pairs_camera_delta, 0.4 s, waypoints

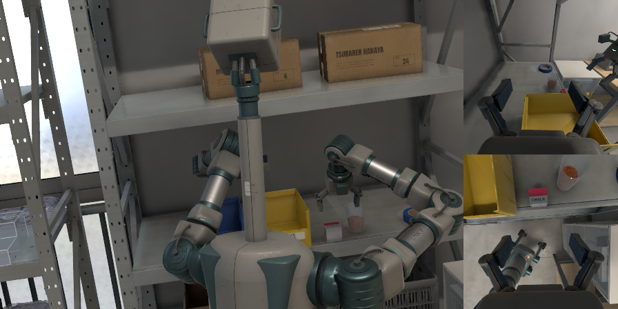R 315 155 1803, 9 77 64, 99 -12 1, 96. L 121 27 2015, 100 -5 -1, 0 24 -97, 96. Base. Camera 1744, -12 -96 -25

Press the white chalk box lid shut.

R: position x=+1 y=-1 z=-11 rotation rx=+1.2 ry=-0.1 rz=+0.2 | L: position x=+0 y=+1 z=+0 rotation rx=+0.0 ry=-0.1 rz=+0.1 | base forward=+0 left=+0 turn_left=+0.0
